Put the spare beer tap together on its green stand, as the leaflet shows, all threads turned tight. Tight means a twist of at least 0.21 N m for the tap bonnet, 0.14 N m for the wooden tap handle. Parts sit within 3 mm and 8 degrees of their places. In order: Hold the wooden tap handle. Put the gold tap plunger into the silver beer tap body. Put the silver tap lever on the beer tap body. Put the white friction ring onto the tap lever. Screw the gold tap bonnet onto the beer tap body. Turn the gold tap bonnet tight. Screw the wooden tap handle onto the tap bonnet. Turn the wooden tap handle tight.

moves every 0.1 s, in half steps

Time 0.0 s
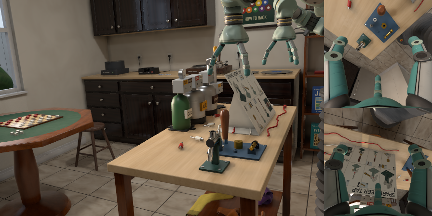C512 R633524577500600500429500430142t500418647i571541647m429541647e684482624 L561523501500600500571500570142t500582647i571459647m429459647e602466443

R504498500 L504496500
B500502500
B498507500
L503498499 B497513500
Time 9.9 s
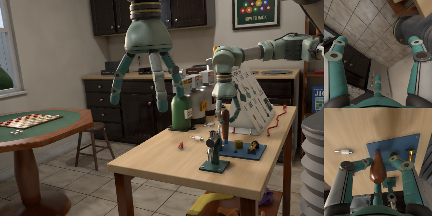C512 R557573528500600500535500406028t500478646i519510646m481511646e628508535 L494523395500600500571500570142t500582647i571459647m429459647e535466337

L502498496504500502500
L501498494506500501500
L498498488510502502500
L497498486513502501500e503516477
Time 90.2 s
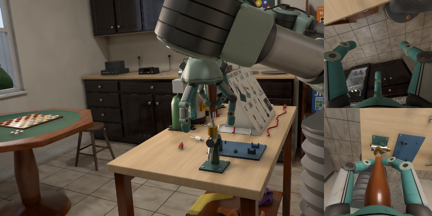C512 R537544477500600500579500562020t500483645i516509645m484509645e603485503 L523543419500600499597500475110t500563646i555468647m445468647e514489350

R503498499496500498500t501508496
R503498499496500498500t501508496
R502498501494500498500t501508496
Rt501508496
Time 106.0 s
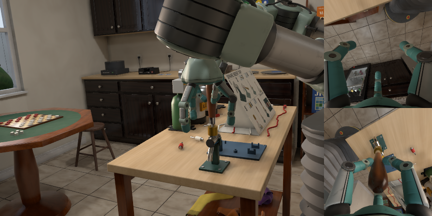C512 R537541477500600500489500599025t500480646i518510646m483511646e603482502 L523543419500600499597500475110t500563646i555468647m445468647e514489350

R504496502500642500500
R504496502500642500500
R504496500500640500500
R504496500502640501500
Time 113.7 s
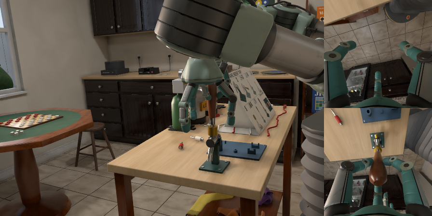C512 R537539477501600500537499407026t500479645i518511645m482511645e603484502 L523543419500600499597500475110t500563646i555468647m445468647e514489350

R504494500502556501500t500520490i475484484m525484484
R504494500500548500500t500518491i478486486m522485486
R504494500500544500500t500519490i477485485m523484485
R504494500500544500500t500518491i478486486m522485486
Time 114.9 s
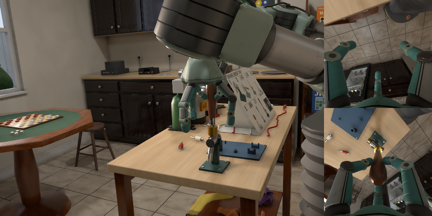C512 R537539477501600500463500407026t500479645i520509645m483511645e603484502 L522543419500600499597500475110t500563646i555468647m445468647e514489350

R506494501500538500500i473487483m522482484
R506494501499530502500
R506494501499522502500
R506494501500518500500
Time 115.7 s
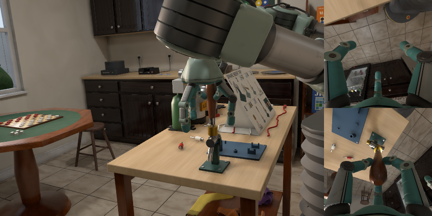C512 R537539477500600500447500415025t500479645i520509645m484511645e603485503 L523543419500600499597500475110t500563646i555468647m445468647e514489350

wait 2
Rt500517492i477490488m518486489
Rt500507497i491496496m507493496
Rt500499500i501500500m499500500
Rt500498500i501501500m498501500
Rt500497500i502501500m497501500
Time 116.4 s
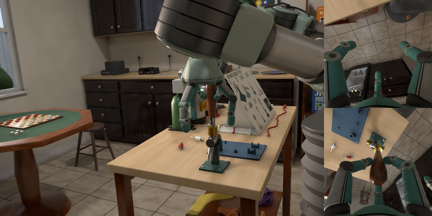C512 R537539477500600500448500414029t500478646i521510646m482512646e603485503 L523543419500600499597500475110t500563646i555468647m445468647e514489350

Rt500496500i503502500m497501500
Rt500488500i510507500m488506500
Rt500489501m489506501
Rt500491501
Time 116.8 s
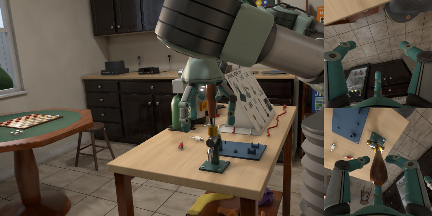C512 R537539477500600500448500415048t500467646i529515646m473516646e603485503 L523543419500600499597500475110t500563646i555468647m445468647e514489350

Ri503503501
R504494500t500496500i502503500m496502500
R504478500t500489500i509506500m490505500
R504456500t500481500i516510500m483509500
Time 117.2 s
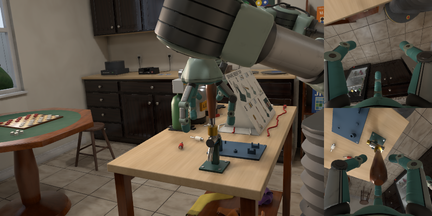C512 R537538477500600500448500415058t500463647i532518646m469519647e603485503 L523543419500600499597500475110t500563646i555468647m445468647e514489350

R504422500t500476500i521512500m478512500
R509398499
R538396499i510506500
R574410499
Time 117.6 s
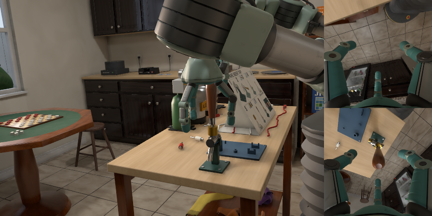C512 R537527477500600500448500415105t500439647i552530647m448530647e604476498 L523543419500600499597500475110t500563646i555468647m445468647e514489350

R612440502
R637466506
R639484505
R629492503
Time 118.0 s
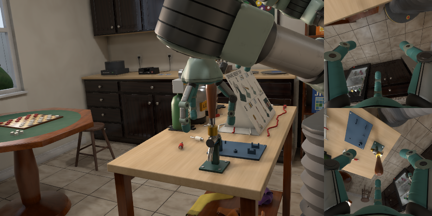C512 R553517477500600500448500415110t500437647i554531647m446531647e618470510 L523543419500600499597500475110t500563646i555468647m445468647e514489350

R604494501
R579496499
R550498500
hold
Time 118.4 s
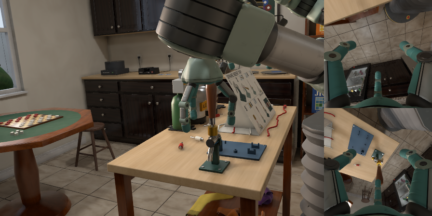C512 R570517478500600500448500415110t500437647i554531647m445531647e628469517 L523543419500600499597500475110t500563646i555468647m445468647e514489350

hold
hold
R504498500
hold
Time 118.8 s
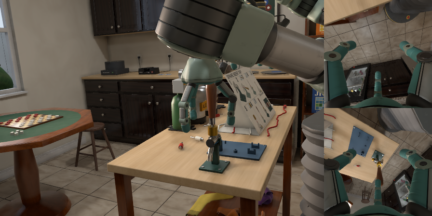C512 R571517478500600500448500415110t500437647i554531647m445531647e629469518 L522543419500600499597500475110t500563646i555468647m445468647e514489350

hold
hold
hold
hold
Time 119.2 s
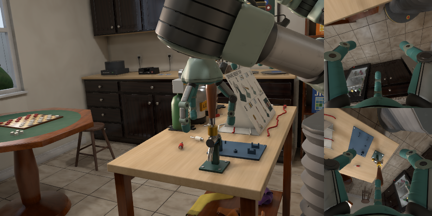C512 R571517478500600500448500415110t500437647i554531647m445531647e629469518 L523543419500600499597500475110t500563646i555468647m445468647e514489350

hold
hold
hold
hold
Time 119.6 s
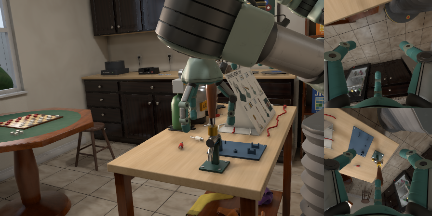C512 R571517478500600500448500415110t500437647i554531647m445531647e629469518 L523543419500600499597500475110t500563646i555468647m445468647e514489350

done
